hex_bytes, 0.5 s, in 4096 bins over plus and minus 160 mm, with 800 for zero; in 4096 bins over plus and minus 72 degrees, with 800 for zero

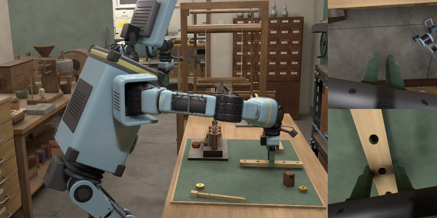R 423 637 1629, 0 100 0, -14 0 -99, 36. L 3 408 2237, 0 100 0, -40 0 -92, 14. Base. Camera 671, -1 24 97, 100 3 0

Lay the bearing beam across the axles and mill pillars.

74F7742FE7F97FB80FC40800800800800800800E07800800800
